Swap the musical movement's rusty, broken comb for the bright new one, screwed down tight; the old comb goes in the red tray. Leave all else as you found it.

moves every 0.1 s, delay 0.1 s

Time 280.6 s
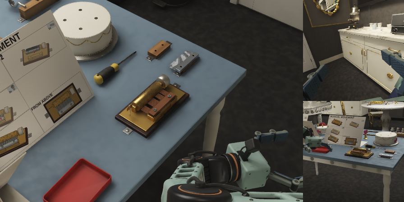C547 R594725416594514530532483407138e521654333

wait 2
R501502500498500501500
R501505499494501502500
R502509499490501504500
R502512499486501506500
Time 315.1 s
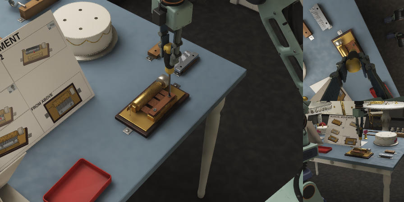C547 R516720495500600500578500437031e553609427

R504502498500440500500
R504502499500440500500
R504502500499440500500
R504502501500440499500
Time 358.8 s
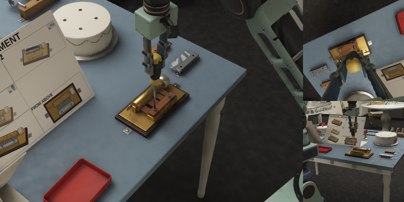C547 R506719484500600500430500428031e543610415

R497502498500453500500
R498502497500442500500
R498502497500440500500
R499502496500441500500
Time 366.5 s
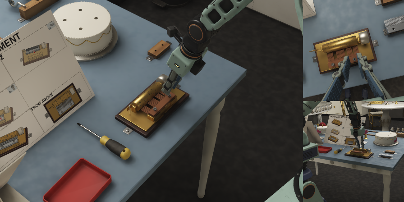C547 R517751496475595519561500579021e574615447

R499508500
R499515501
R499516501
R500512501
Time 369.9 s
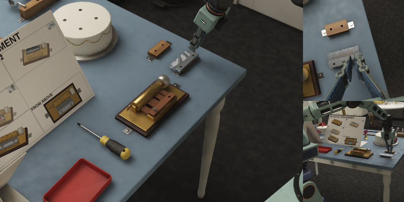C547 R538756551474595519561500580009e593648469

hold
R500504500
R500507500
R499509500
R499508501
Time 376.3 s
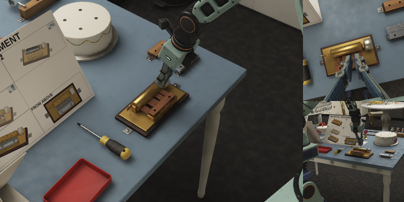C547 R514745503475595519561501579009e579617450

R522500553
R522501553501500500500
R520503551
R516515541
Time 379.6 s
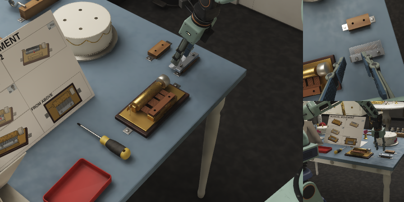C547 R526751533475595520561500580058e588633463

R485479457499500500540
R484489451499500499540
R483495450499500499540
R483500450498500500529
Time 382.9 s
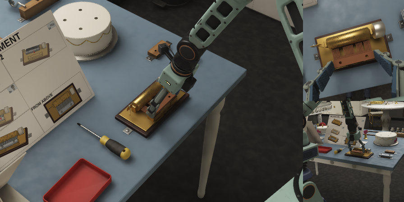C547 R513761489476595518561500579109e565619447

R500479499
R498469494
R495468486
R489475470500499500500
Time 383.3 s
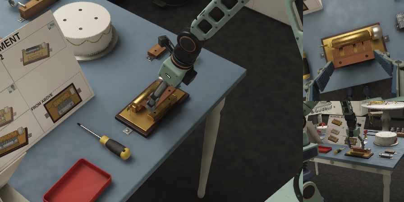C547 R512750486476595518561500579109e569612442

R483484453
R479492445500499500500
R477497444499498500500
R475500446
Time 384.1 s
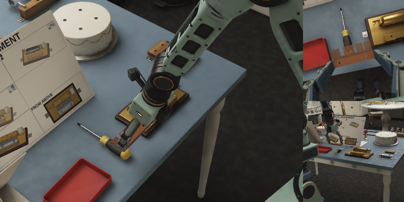C547 R491746442476595517558500582109e548603410

R457500457
R454500461500498500500
R452501463500498501500e477513481
R453507466
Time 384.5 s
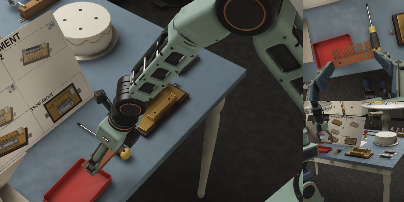C547 R471746424476596517556500583109e538608398

R459514471
R473521481500499501500
R488523491
R497516498
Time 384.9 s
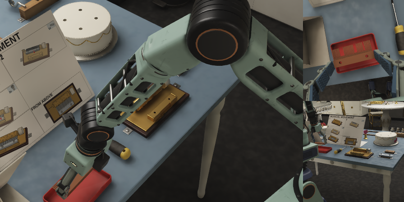C547 R459754415475595517555500583109e528617393

hold
hold
hold
R503508503
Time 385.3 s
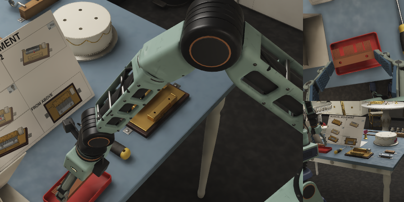C547 R459756415475595516555500584109e527618393

R504517505
R504523505
R502522503500500500500
R501518501
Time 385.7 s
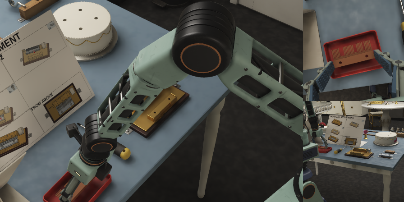C547 R460765416475595516555500584109e523623393

R501514500
R500507500
hold
R500500499
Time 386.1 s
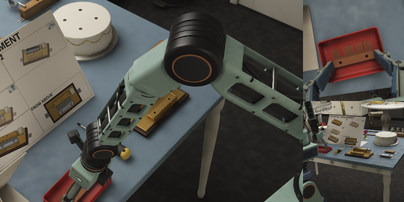C547 R461769417475595517555500584109e521626393

hold
R501500499500500500510
R500500500500500500508
R500500500
hold
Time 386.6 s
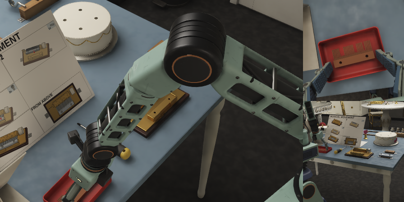C547 R461769416475595517555500584117e521626393

hold
hold
R500486500
R501471502
R506459510
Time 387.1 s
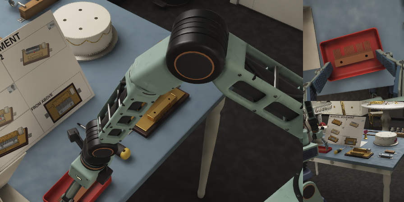C547 R461763417475595517555500584117e524622393

R512455520500501499503
R519460533
R525470542
R528478548500501500500
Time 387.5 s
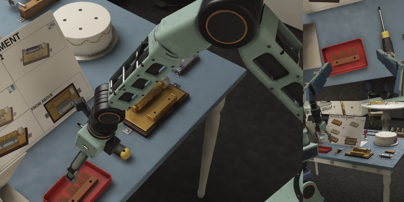C547 R468746430475595517555500583120e537609403

R530484550
R531488551500501500500
R531492552500501500504
R531494552
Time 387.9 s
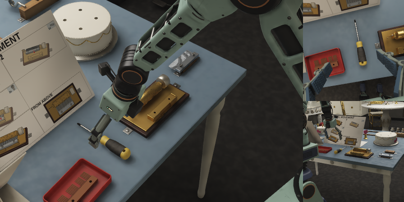C547 R481740452475595517557500582121e549605417

R532495552500501500506
R532497553
R531499552500501500500
R531500552
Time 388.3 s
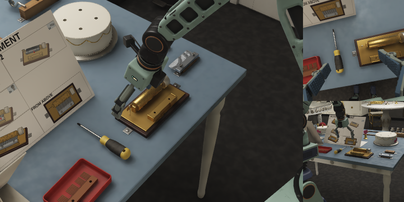C547 R494739475475595517557500582127e561607431

R532500552501502500503
R533501552
R531502551
R532503552500501500500
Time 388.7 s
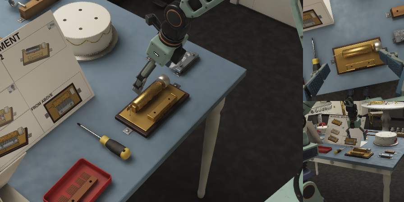C547 R507739498475595518558500581130e572611443

R532504552e527519526
R531506551501501501500e526522525
R531509551e522524524
R531512550501501500500e519527524
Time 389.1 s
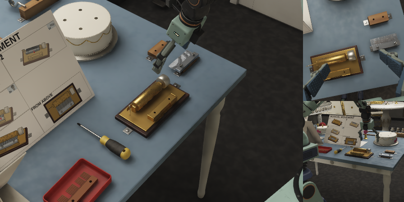C547 R520742520475595518559501581130e582621454

R530515549e517532524
R528523545501502500500
R524530539
R515533525
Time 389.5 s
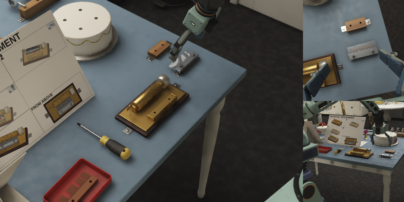C547 R531751540475595518560501580130e588637465

R507529512
R501517503
hold
R500500500
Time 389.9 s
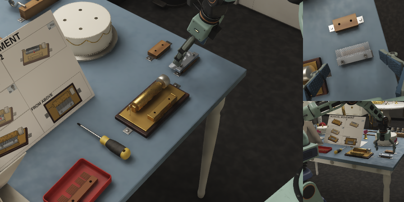C547 R533759543475595519561500580130e588644468

hold
R500502500
R500509500
R500516500
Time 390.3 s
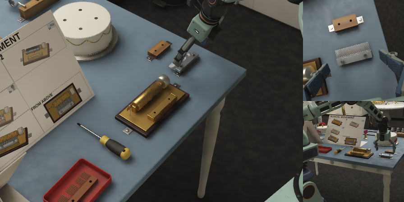C547 R533761543475595519561500579130e588645468

R499518501
R499515501
R500509500
hold
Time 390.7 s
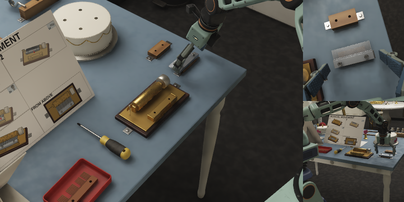C547 R533767544475595519561500579130e587649469

hold
R500499499500500500460
R500500500500500500460
R500500500500500500460
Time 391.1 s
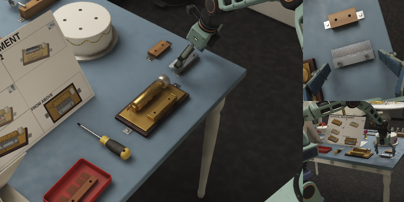C547 R533767544475595519561500579117e587649469

R499500500500500500460
R499500500500500500490
R500500500500500500490
R500500500500500500490
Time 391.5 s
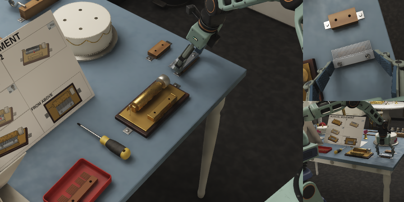C547 R533767544475595519561500579109e587649469

hold
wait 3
R500492500
R500483500
R500470500
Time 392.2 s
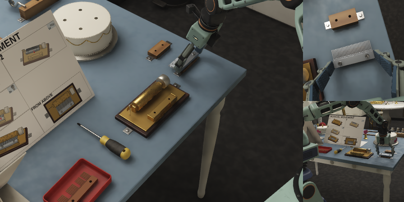C547 R533764544475595519561500579109e587646468

R499463498
R496460490
R493465478
R488478465
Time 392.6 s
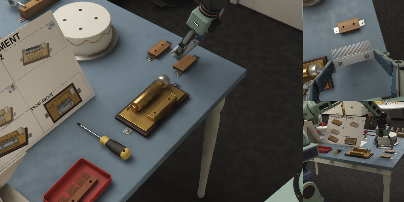C547 R532748539475595520561499579109e588633463

R484490456
R482497452
R482498451
R482499450
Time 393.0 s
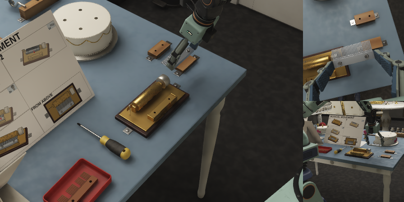C547 R525745518475595520561499579109e583620454

R482498451
R482498450499499500500
R482499452
R484506460
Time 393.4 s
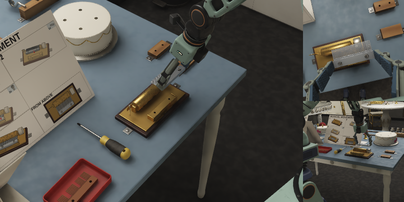C547 R518745497475595520561499580109e576611444

R485514468
R490521483
R495522496
R498514501
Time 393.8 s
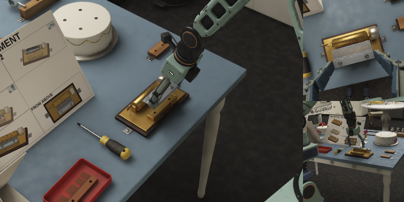C547 R514753488476595519560500580109e567613443

R500504501
hold
hold
hold
R499505500
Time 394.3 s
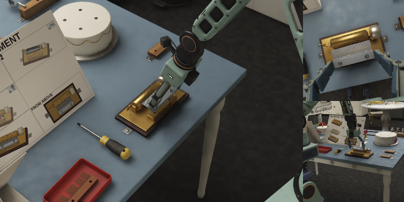C547 R514754489475595519560500580109e567614443

R498510501500501500500
R498511501
R499508500
R500507500
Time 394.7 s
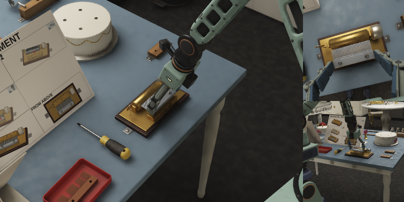C547 R513758489476595519561500579109e564617445

R500506500
R500505500
R500504499
hold
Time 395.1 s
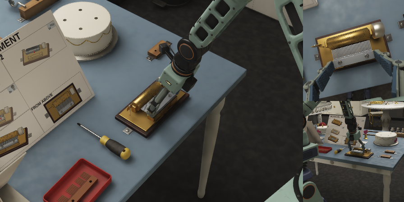C547 R513761489476595519561500579109e563619446

hold
hold
R500500500500500500517
hold
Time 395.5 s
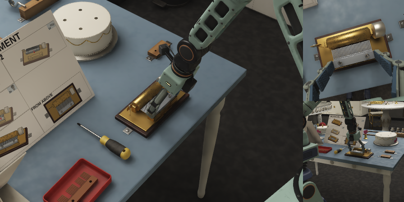C547 R513761489476595519561500579109e563619446

hold
hold
hold
hold
R500488500
